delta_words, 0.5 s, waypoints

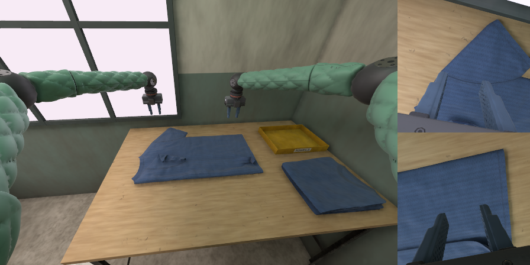R 211 431 781, 0 100 0, 99 0 10, 42. L -278 432 823, -1 100 6, 99 0 11, 42. Base. Head 8 35. Camera 628, 0 58 81, 100 0 0

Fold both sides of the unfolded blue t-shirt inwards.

R right 70 down 140 away 58 tipaway 0 close 3 L right 63 down 141 away 69 tipaway 19 cw 1 tipleft 2 close 3 B500500500
